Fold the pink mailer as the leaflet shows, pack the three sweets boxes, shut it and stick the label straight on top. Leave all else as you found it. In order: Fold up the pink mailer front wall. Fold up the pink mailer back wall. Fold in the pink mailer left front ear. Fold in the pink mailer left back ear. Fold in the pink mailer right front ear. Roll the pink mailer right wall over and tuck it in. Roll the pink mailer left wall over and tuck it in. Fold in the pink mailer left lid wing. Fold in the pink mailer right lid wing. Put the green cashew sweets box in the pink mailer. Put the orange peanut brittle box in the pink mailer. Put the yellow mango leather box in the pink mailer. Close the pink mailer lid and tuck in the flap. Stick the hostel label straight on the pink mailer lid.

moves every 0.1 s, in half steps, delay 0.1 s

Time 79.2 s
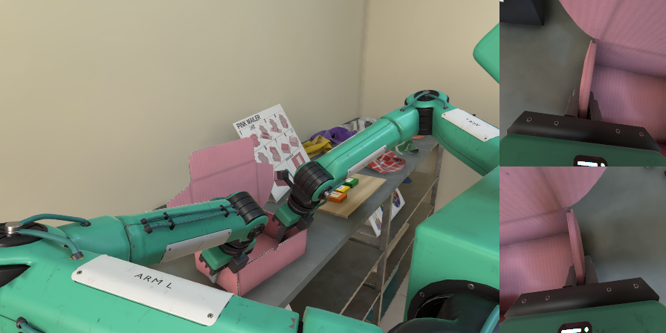C520 R515622449468589534573500569009e612545470 L475622412467587536572499569014e437554321

L498532499
L498514499
L498500499
L498490499
L500488500
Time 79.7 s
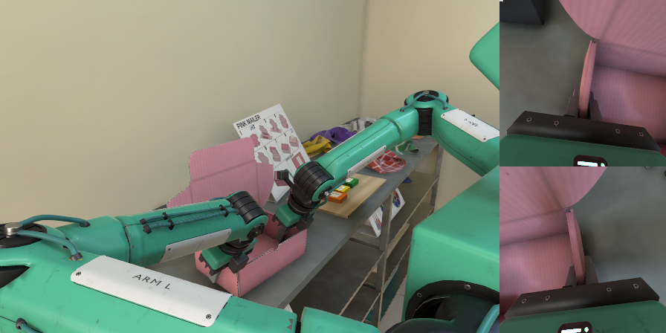C520 R515622449468588534573500569009e612545470 L476622412467587536572499569014e437554321

hold
hold
L502496501503500502496
hold
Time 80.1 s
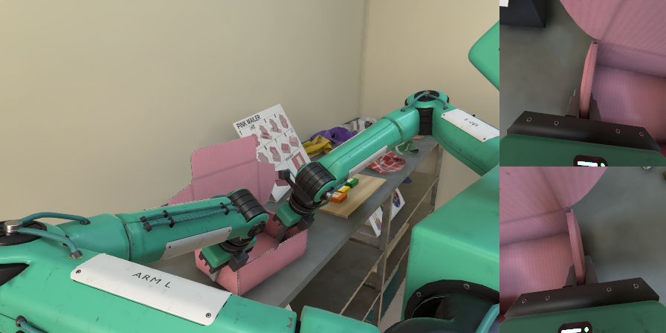C520 R515622449466588535573501569009e613545470 L475621412466587535572500569011e437553321

hold
L499498502502502501500
hold
hold
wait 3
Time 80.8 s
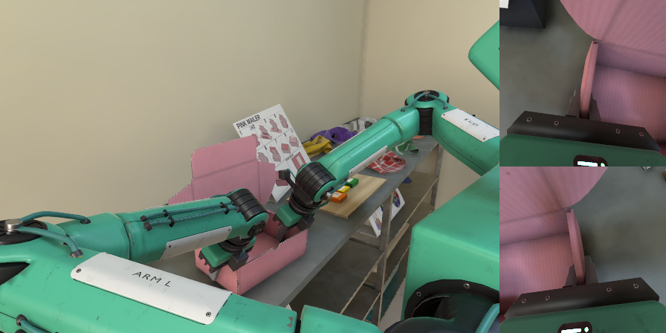C520 R515622450466588535573501568009e613545470 L475621412466587535572501569010e437553321

hold
L502500501
L502506501
L503516499
L503522499
L503528499
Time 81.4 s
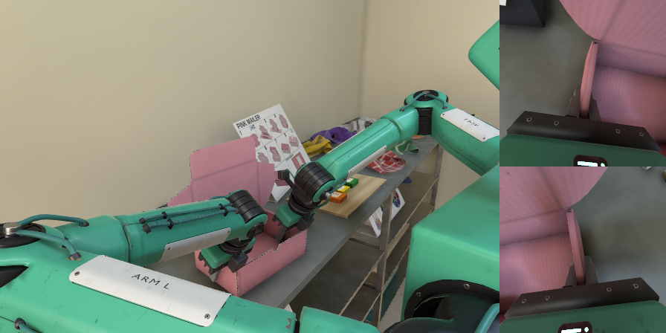C520 R515622450467588535573500568009e612545470 L475622412467587535573500569010e437554321

L503536499e501518510
L501544498e501518510
L501546498
L501546498
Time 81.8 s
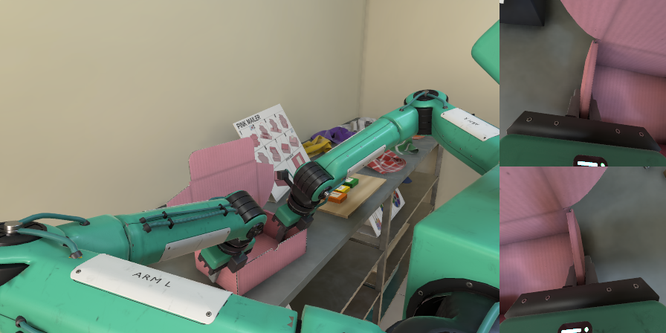C520 R515622450468588534573500568009e612545470 L475622412467588535573500569011e437553321

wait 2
L503528499
L503512499
L503500499
L503490499
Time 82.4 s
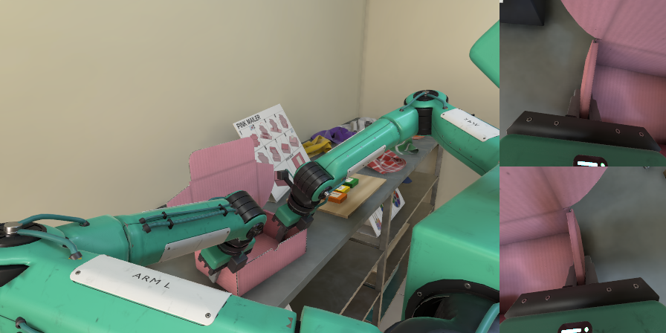C520 R515622450468588534573500568009e612545470 L475622412467588535573500569011e437554321

L503490499
L502492501
hold
hold
hold
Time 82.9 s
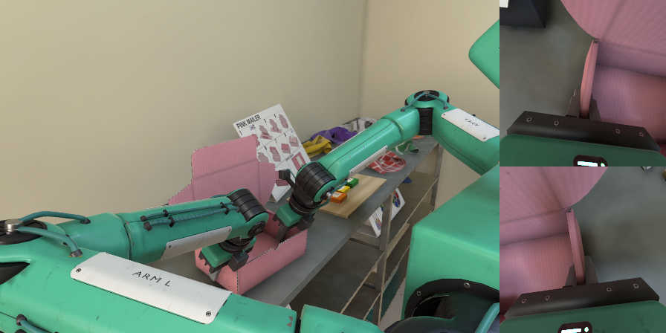C520 R515622450466587535573501568009e613545470 L475621412466587535572501569010e437553321

hold
hold
L502498501503500502490
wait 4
L502508501
L502516501503500502506
L502522501
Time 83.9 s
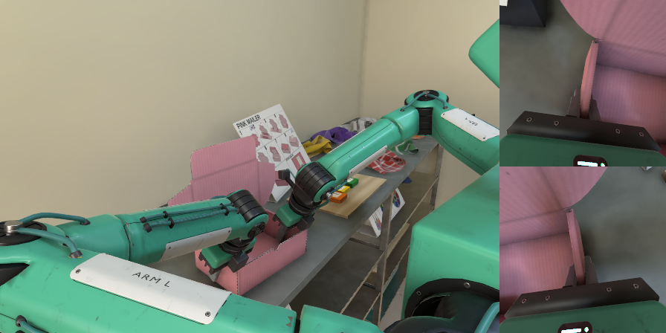C520 R515622450467588535573500568009e613545470 L475622412466587535572500569010e437553321

L502530501
L502538501e499520506
L503546499e499522506
L502546501e499524506
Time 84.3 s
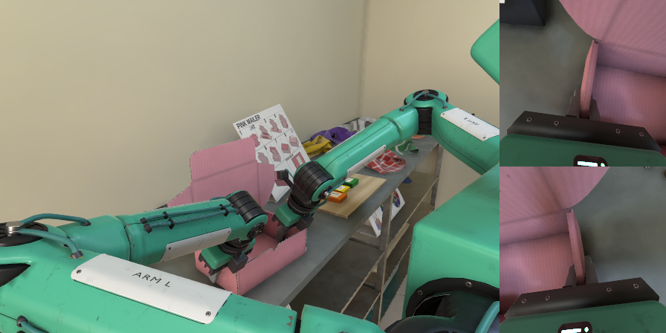C520 R515622450468588534573500568009e612545470 L475623412466588534572501569010e437554321

L502546501e499526506
hold
hold
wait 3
L504514498506502506523
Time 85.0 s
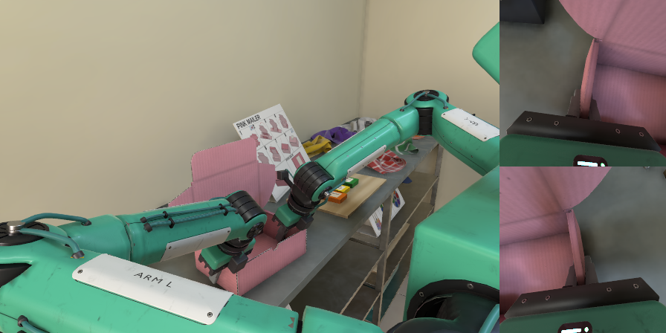C520 R515622450468588534573500568009e612545470 L475623412467588534572500569010e437554322

L508484493
L520442481507500504500e503468488
L527404469502500501500e503446479
L529394466498500496500e505442475
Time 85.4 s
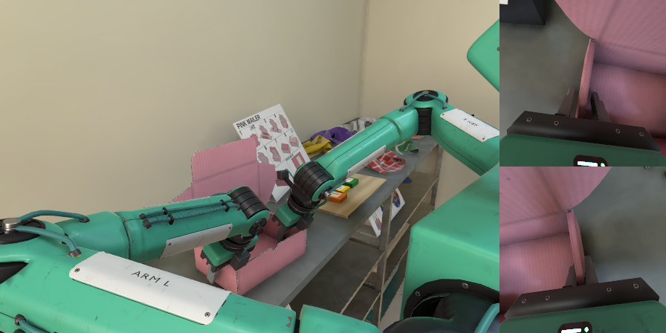C520 R515622450468588534573500568009e613545470 L477618410468588534573500569033e437551320

L517404466496500491493
L473430471499502478500
L425456478500504463492
L398472481504504454500
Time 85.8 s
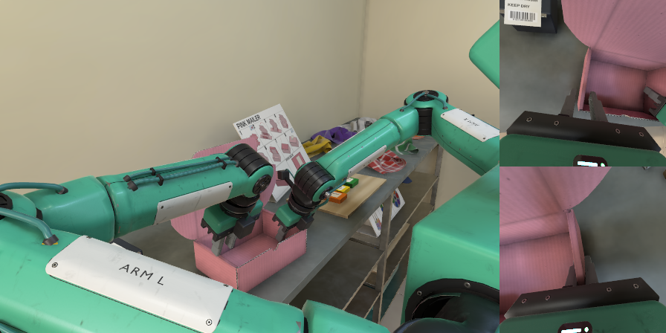C520 R515622450467588534573501568009e612545470 L481599404473590533573497568026e437542310

L396476488505504452491
L403482511504508454500
L415488536503510455491e495530504
L427494555502510460500
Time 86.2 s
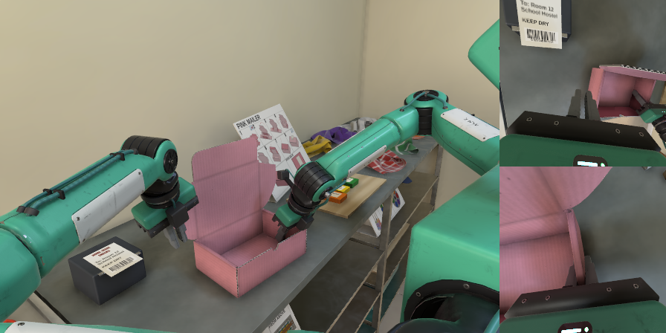C520 R515622450467588535573500569009e613545470 L457592402510593535569468565009e433552292

L449496565502510464500
L494500563501506478500
L538500550
L558498508504496509500e502486501
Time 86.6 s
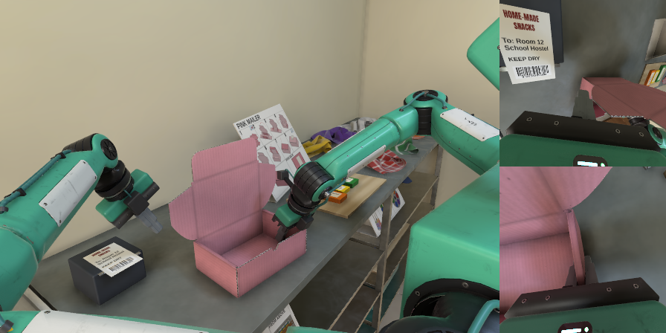C520 R515622450468588534573500569009e613545470 L446592413535587534563451560000e433557303

L557498468507490520500
L563500458510486527500
L570502471510486531500
L575500495511486534500
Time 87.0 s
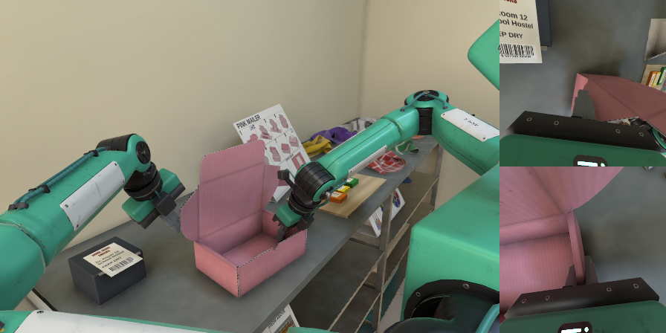C520 R515622449466588534572501569009e613545470 L459591411523589541565455562000e433553297

L575500513511486534500
L570500531505490535500
L560500544500494537500e523450596
L543498557495496536500e534448610
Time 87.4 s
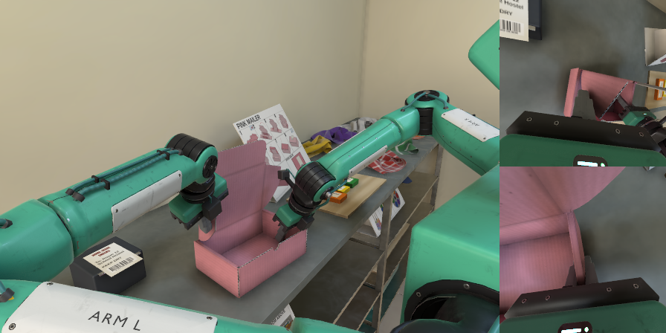C520 R515622449466588534572501570009e613545470 L472592412499588548568466565000e435546304

L528498564493496535500
L509500561493496533500
L497500554494498527500
L487500543497500521500
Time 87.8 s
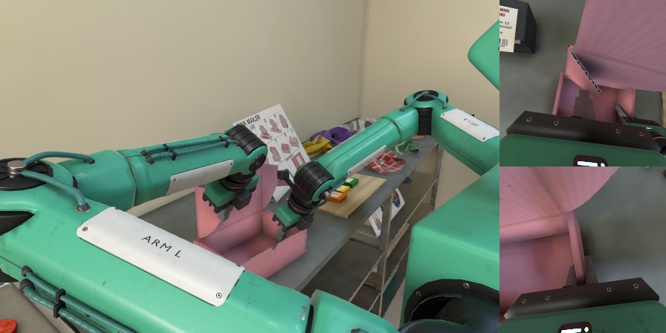C520 R515622450468588534573501568009e612545470 L480591426471585544572490569000e443537325

L486498529499500513500
L501498487501500494500
L520500449502500480511e475508451
L534506432489502482500e487498467
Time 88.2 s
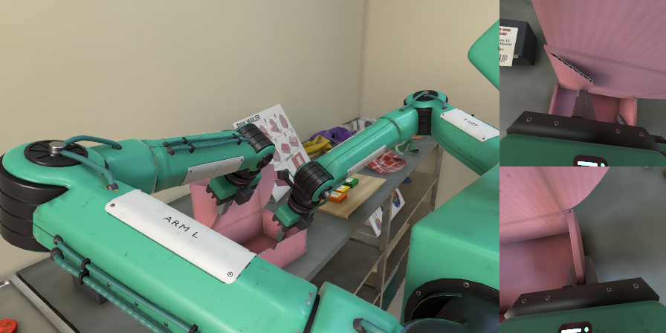C520 R515622450468588534573501568009e612545470 L479591430465584542572496569000e445536330

L539510432475502490526
L524520426473500494500
L503528419479500492509
L492544426486500492500
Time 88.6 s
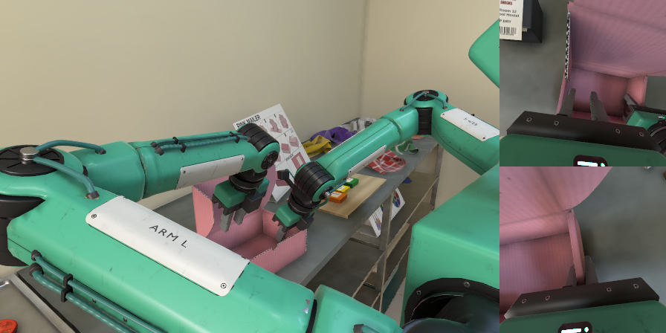C520 R515622450467588534573500568009e612545470 L485593418472590533573497569029e443535325

L489558447491500495500e481530468
L493572473e486532488
L499576490498500499482e491536504
L501554498
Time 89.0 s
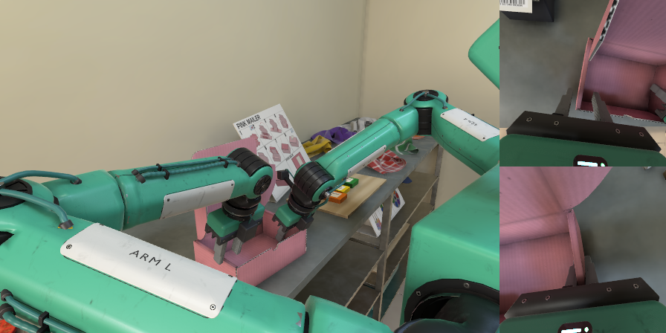C520 R515622450468588534573500569009e612545470 L483606404476594525572500569038e439541318

L502526501500500500474
L503508499
hold
hold
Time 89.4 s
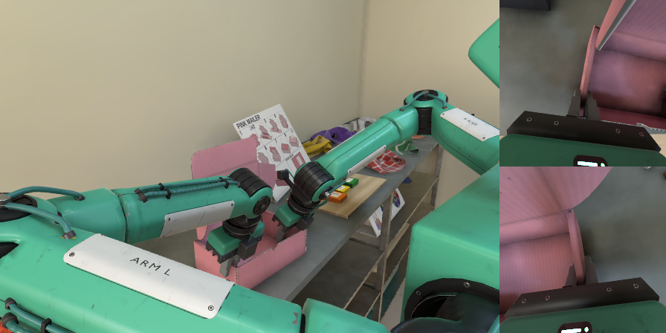C520 R515622450468588534573500569009e612545470 L483613404476594525572500569009e438545319

hold
hold
R500498500506500506524
R506480494
R517440482502500504500
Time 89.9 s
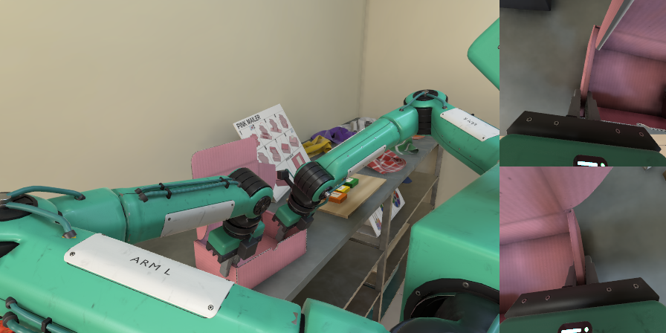C520 R515622449467588535573500569021e612544470 L483613404476594525572501569009e438544319

R529406473498500499500e529446489
R533392471495500497500e534438485 L503504499
R533400480491500495492
R530428524476498498500
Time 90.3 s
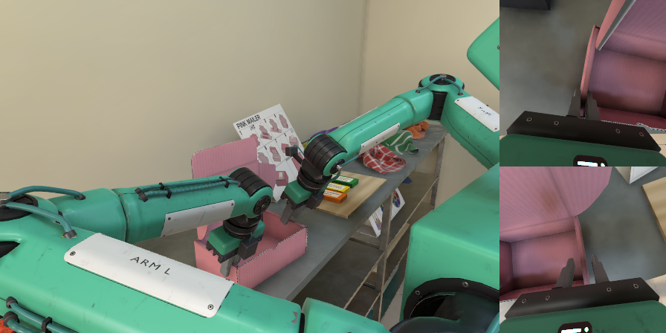C520 R521603444468589533573501569032e619535468 L483613404476594525572500569009e438545319

R527458573461496503493
R527474601453496505500
R521478604453494505491
R495482596455492506500
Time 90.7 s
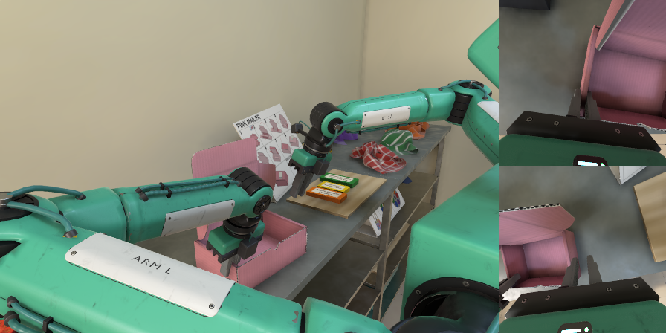C520 R527593460466594505570522567009e636539469 L483613404476594524572501569009e438545319

R471490587456490505492
R449496572460490502500
R438496552464490502500
R438496508478494501500e423514502
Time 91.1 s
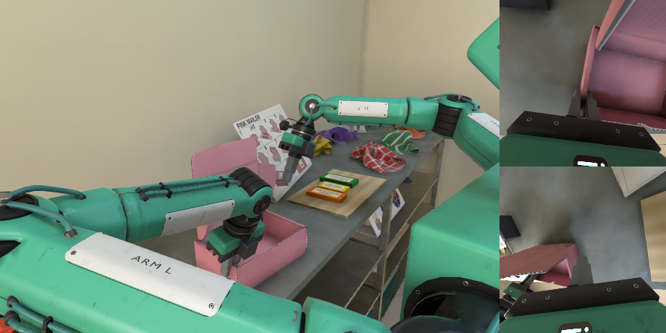C520 R519591478464589473565545561000e632548472 L483613404476594524572500569009e438545319

R448498466e451498497
R489496443510504503500e508488498
R529496441521510508500e559480497
R540496438528514512500e570474494
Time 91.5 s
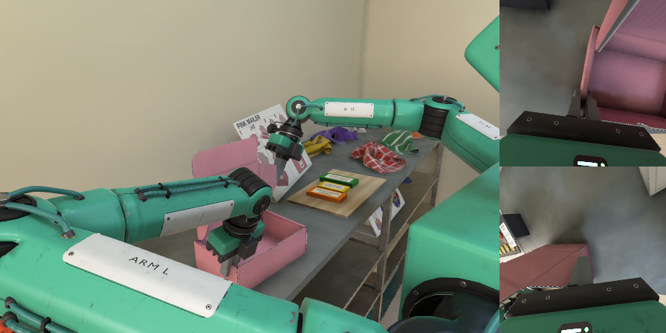C520 R511591473463587469564548560000e624549472 L483613404476594525572500569009e438544319

R526498432531514511500
R502498425533514510500
R483498426534514508500
R464496431535510504500
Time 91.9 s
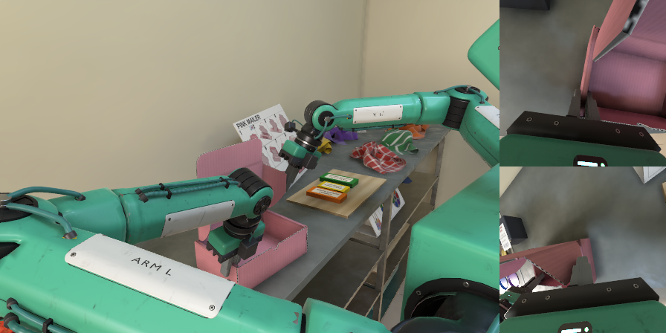C520 R516591457453588497567538563000e635542470 L483613404476594525573500569009e438545318

R451496442536506498500e413442482
R441496459536504493500
R436496475536504493500
R439498493532504493500
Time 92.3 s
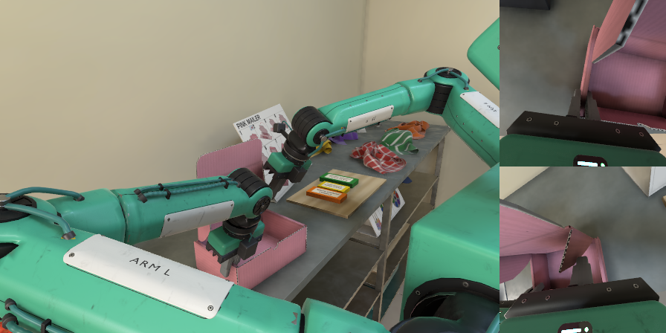C520 R506591447456587523571518568000e620531466 L483613404476594525572500569009e438545319

R446498506526502494500
R457498514521500496500
R473498515513500498500
R513500498495500501500
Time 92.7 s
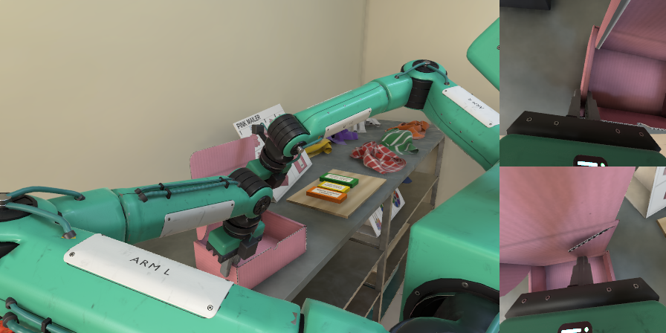C520 R495591448460583539573503569000e603525461 L483613404476594525572500569009e438545319

R551500479480500502500 L502504501500502500521
R569502464481498489500e543496509
R571506460490498473510 L503496499
R586502483491498472500 L501454498
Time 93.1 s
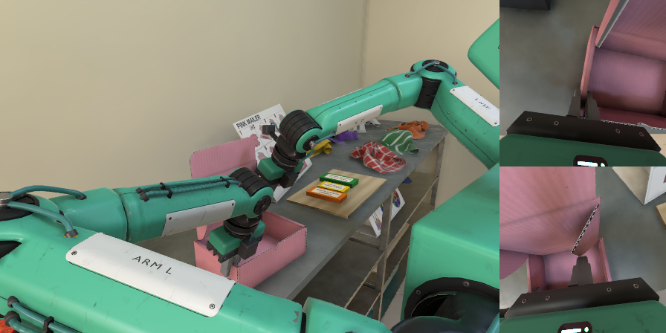C520 R505591443464588530572506569000e609526463 L483613404476594525572500569009e438545319

R606496517488502477512 L496406495500500500513e507456481
R619492546486510485500 L484394475498500496500e502454453
R617494558484520488508 L466408451491500492489
R592500560483538490500 L444424429488500489500
